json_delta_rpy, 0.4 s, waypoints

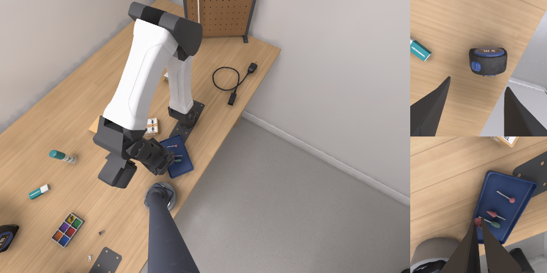R 76 -121 61, -19 -11 -98, -24 -96 15, 9. L 398 295 113, 0 1 -100, 1 100 1, 75. Camera -136 -51 619, 15 -33 -93, -91 -42 0

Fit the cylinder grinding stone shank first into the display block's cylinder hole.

{"right": {"position": {"x": 42.4, "y": -13.8, "z": 10.2}, "rotation": {"roll": -6.6, "pitch": -19.0, "yaw": -12.0}, "grip": 0.06}, "left": {"position": {"x": 0.0, "y": -0.2, "z": 0.0}}}
